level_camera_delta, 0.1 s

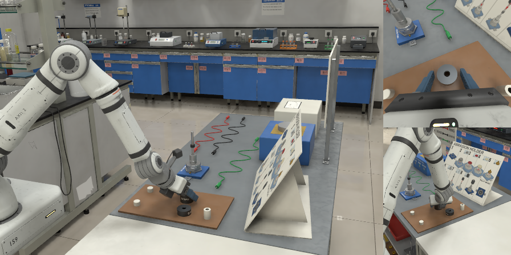R -40 645 1210, 47 72 51, 75 -2 -66, 64. Base. Camera 677, -1 32 95, 100 4 0

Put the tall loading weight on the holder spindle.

R500504500500500500500 B500500500
